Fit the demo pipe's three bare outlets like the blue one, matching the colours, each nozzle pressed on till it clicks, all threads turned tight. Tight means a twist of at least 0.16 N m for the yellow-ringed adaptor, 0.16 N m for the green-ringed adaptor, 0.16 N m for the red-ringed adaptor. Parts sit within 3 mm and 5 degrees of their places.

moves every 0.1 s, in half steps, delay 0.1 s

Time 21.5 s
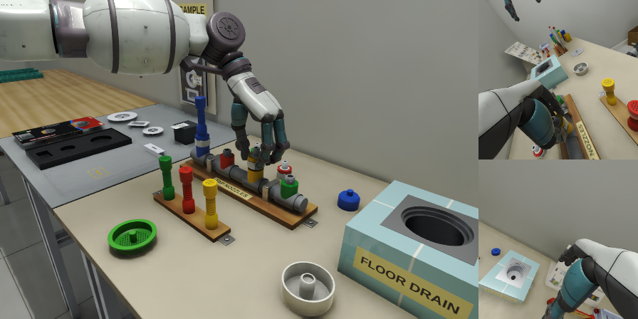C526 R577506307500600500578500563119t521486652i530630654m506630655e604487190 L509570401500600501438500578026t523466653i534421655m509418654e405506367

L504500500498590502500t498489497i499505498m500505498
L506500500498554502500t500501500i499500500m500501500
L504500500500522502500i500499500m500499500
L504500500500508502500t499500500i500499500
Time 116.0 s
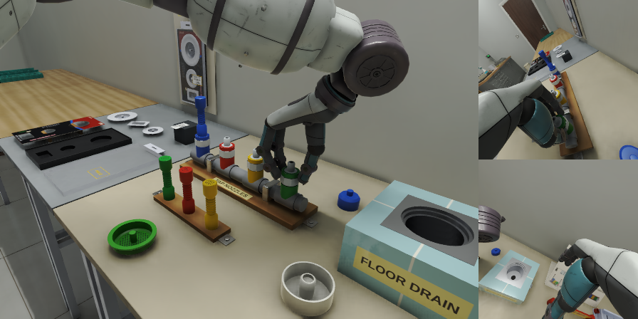C526 R578506307500600500578500563119t521486652i530630654m506630655e604487190 L525571385499600500571501429030t522469654i534420655m509419655e439480359

L498502498498608500500t502475492i498509496m499510494e394514512
L498500500498616498500t502472491i498512496m499512495
L498500500498616498500i498513496
L498498500500616498500t500474492
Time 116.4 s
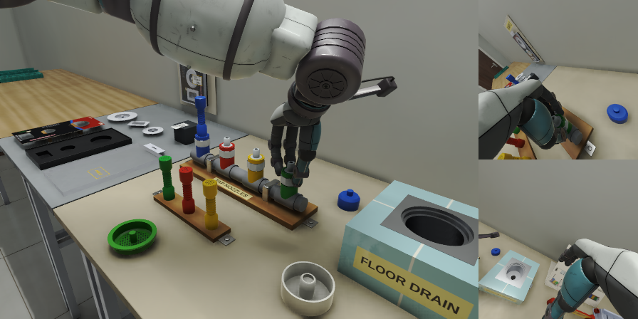C526 R577506307500600500578500563119t521486652i530630654m506630655e604487190 L525571385499600500510500401027t523467653i533420654m509419654e417484361

L498498500500610498500
L498500500498606498500
L498500500498598498500
L498498500498590498500
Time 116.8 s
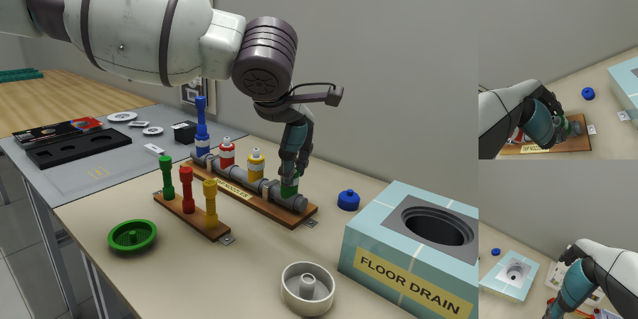C526 R577506307500600500578500563119t521486652i530630654m506630655e604487190 L525571385499600501436500423027t522467653i533420654m509419654e396495361

L498498500498582498500
L498500500498578498500
L498500500498574498500
L498498500498572500500
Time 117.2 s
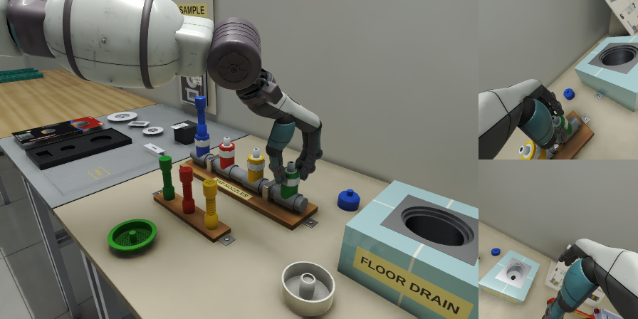C526 R577506307500600500578500563119t521486652i530630654m506630655e604487190 L525571385500600501408500460027t522467653i533420654m509418654e388503361

L498498500496572500500
L500500500496572500500
L498498500498572500500t500475492
L498498500498574500500
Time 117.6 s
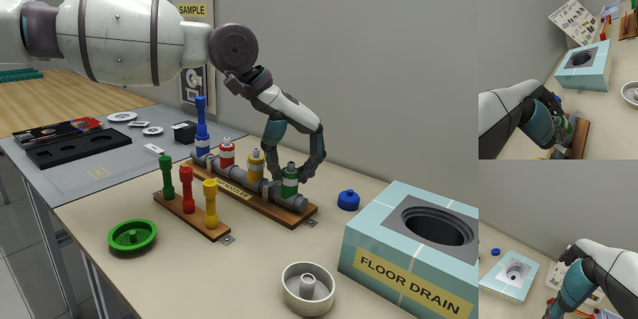C526 R577506307500600500578500563119t521486652i530630654m506630655e604487190 L525571385500600501400500508027t522467653i533419654m509418654e390507363

L500500500498580500500
L500500500498586502500
L500500498498596502500t497475492
L500500498498606502500
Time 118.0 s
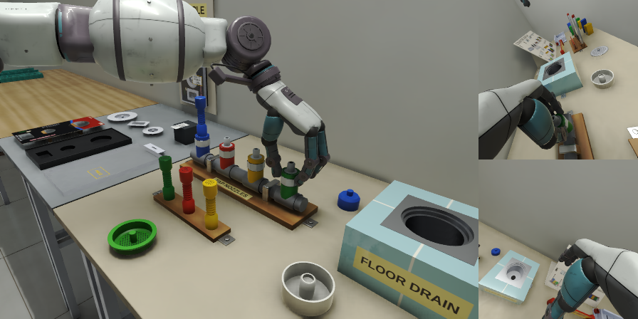C526 R577506307500600500578500563119t521486652i530630654m506630655e604487190 L525571386500600501420500560027t527466653i533418654m508420654e402508367

L500498498498614502500t492475492
L500498498498618502500t487475492i499516496
L500500496498592502500
L496498494500550504500t485477492m502507497
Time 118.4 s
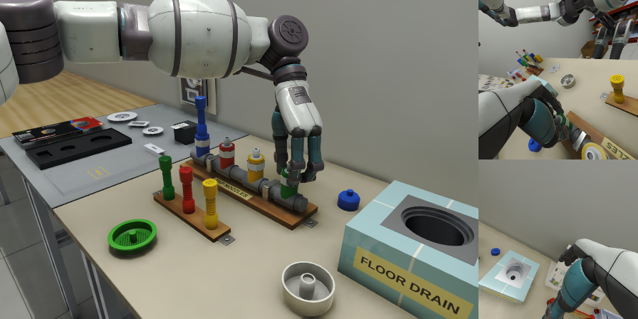C526 R578506307500600500578500563119t521486652i530630654m506630655e604487190 L526572386501600499480501598024t533465653i534417655m506425653e424508370

Lt481476492m502504498
hold
Lt491476493i498515496m502505497
L490498494t494483495i499511497m501504497
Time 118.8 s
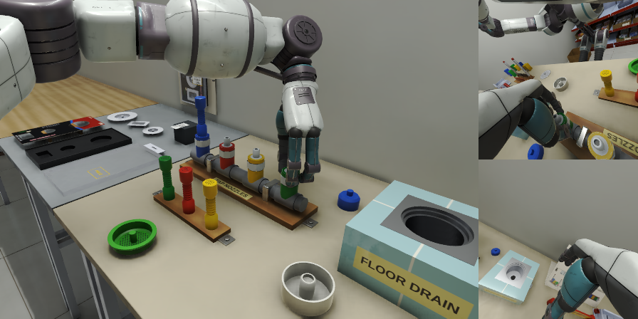C526 R578506307500600500578500563119t521486652i530630654m506630655e604487190 L526572386501600500484500599023t534465653i534417655m506425653e426507370

L490498494500502502500t498495499i500503499m500501499
L488498494500498502500t499501500i500499500m500499500
hold
L490498496t499500500i500499500m501498500
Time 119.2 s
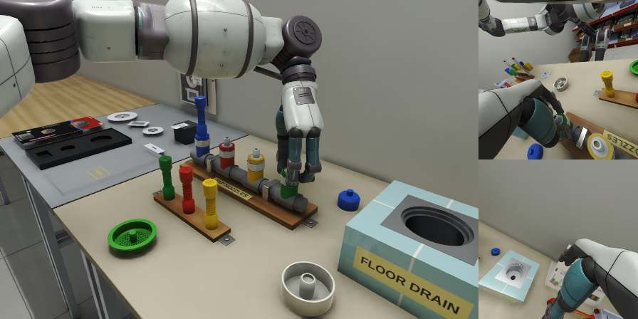C526 R578506307500600500578500563119t521486652i530630654m506630655e604487190 L526572385500600500483500599027t535468653i534416655m505425653e425507370

Lt499500500i500499500m501498500
Lt500502500i500496500m500498500
Lt495507500i500494500m501490500
Lt491507500m502488500
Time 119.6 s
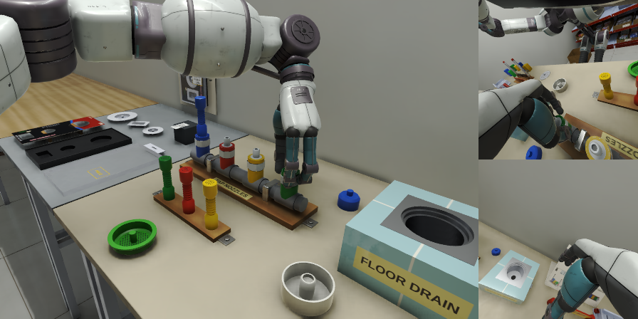C526 R577506307500600500578500563119t521486652i530630654m506630655e603487191 L525571385500600500484500599037t532472653i534411655m507416654e425507370

Lt490504500i500498499m503489500
L500500500502482500500t493500500m502496501
L500500500502440500500t496499500m501500501
L498500500502402500500t498499500e396512494
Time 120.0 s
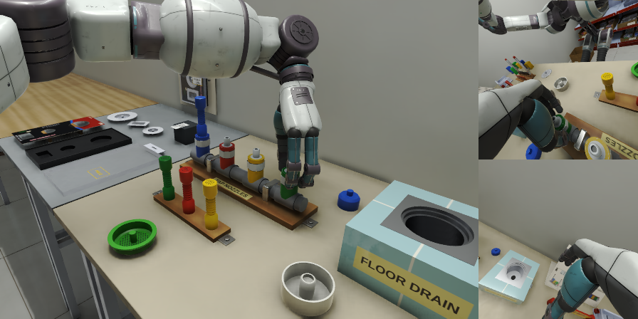C526 R578506307500600500578500563119t521486652i530630654m506630655e604487190 L525572385499600501468499595043t523473653i534411654m509409655e420507370

L496498500500388498500i500500501
L496498500500390496500t499500500
L500498500502400496500
L502498498502410498500
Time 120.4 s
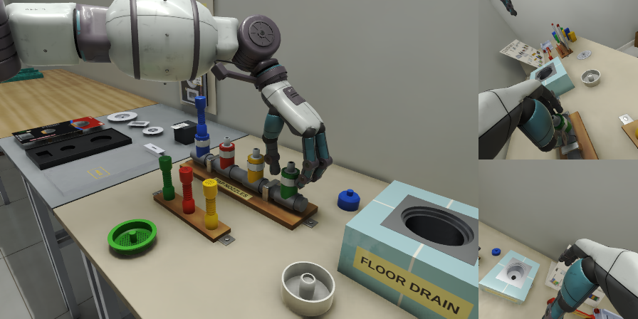C526 R577506307500600500578500563119t521486652i530630654m506630655e604487191 L524571385499600500413499549042t522473653i534410655m509410655e399508366

L502492498502422498500
L500478500502444496500
L498460500502462496500
L494440498502468498500
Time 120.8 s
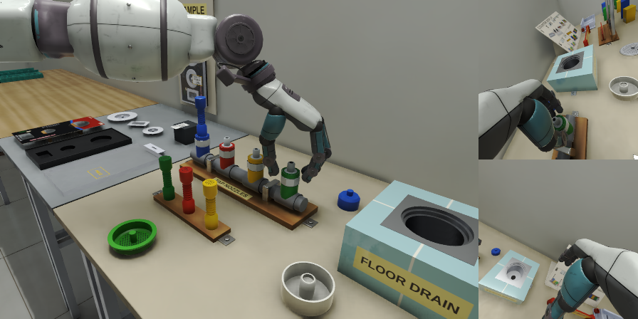C526 R577506307500600500578500563119t521486652i530630654m506630655e604487190 L525567385500600500400500509042t522473653i534411655m509410655e390506363

L484434493500466500500
L461448483500462500500
L437470476500462500500t500502500i500498500m500498500
L423488471502462500500t500503500i500497500m500497500
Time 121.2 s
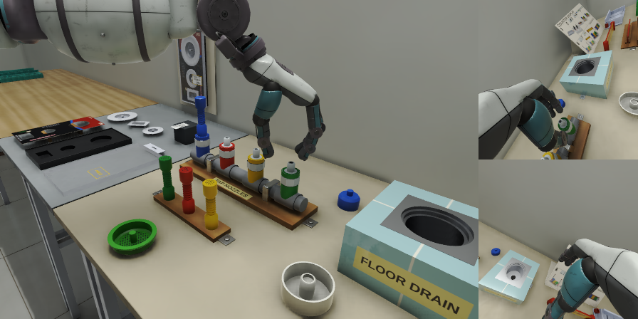C526 R578506307500600500578500563119t521486652i530630654m506630655e604487190 L518557382500600500401500484043t522473653i534410655m509410655e380505359

L421498471502462500500
L421504471500462500500
L421506471500462502500
L423504469500464502500
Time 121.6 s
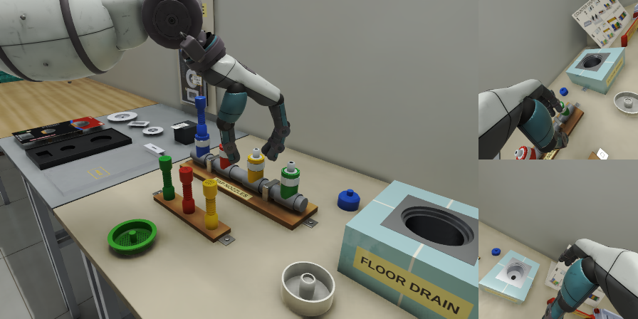C526 R577506307500600500578500563119t521486652i530630654m506630655e604487190 L502557376501600500409501459048t522476653i534408655m509407655e365521354

L427504470500464502500
L435504474500462502500
L445502480500464502500
L459502485500470502500
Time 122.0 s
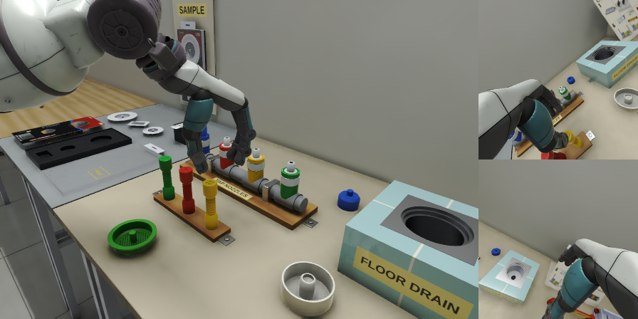C526 R577506307500600500578500563119t521486652i530630654m506630655e604487190 L489557371501600501422501437048t522476653i534408655m509407655e358537350

L474502489500478504500
L486502494500488504500
hold
hold
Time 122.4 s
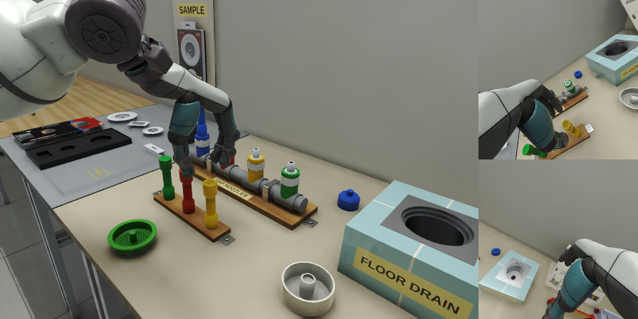C526 R577506307500600500578500563119t521486652i530630654m506630655e604487190 L485558370500600501429501429048t522476653i534408655m509407655e357540350

L504516498t500499500i500501500m500501500
L508532496t500498500i500502500m500502500
L508542496498500500500t500496499i500503499m500502499
L506538498t500499500m500502500
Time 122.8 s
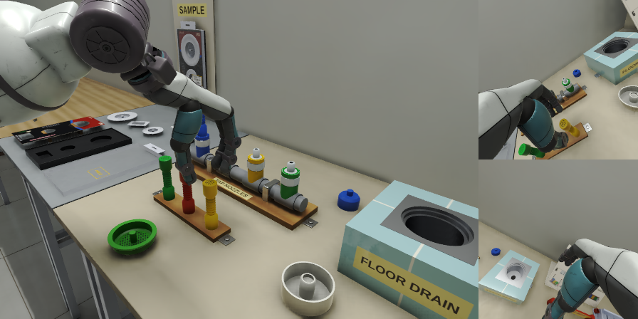C526 R577506307500600500578500563119t521486652i530630654m506630655e604487190 L486563369500600500429500429045t522474653i534409655m509409655e357540350

L502532500t500496500i500505500m500504500
L500526500t500494500i500508500m500507500
L500518500t500490500i500510500m500510500e494504496
L500512498t500490500i500511500m500511500
